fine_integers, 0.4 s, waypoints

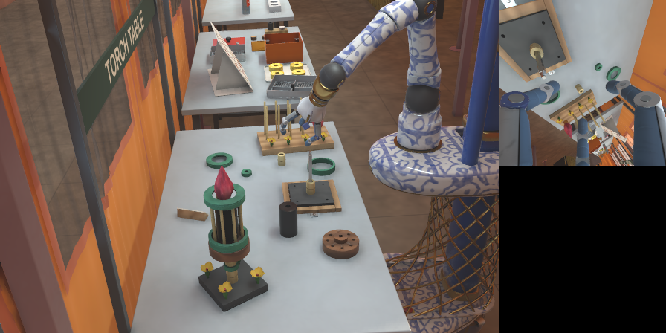R 477 93 234, 36 -38 -85, 58 -62 52, 80, tips 0 -48 147, 41 24 147, -42 24 147. Base. Camera 618 1648 985, 1 -87 -49, -100 2 -6
47734,9252,23399,24346,9589,2803,8004,0,-4799,14685,4146,2383,14700,-4182,2408,14672,0,0,0

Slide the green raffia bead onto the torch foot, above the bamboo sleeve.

57789,395,13405,27141,10693,1288,8102,0,-4834,14673,4180,2396,14702,-4233,2378,14662,-2,4,0
